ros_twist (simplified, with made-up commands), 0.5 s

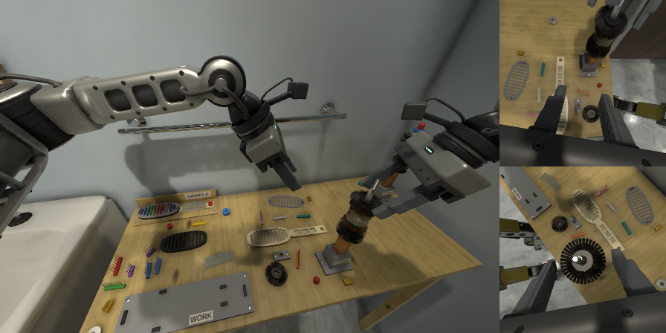R 405 -164 1014, 3 50 -86, 100 -6 1, 70. L 407 -6 1034, 10 -57 -82, -98 -17 0, 41. Base. Camera 126 19 1247, 80 17 -58, 21 -98 0

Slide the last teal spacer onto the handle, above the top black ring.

right_twist: {linear: {x: -0.037, y: -0.114, z: 0.120}, angular: {x: 0.00, y: 0.00, z: 0.00}}
right_gripper: {position: 0.070}
left_twist: {linear: {x: 0.000, y: 0.000, z: 0.000}, angular: {x: 0.00, y: 0.00, z: 0.00}}
left_gripper: {position: 0.041}
cmd_vel: {linear: {x: 0.000, y: 0.000}, angular: {z: 0.000}}
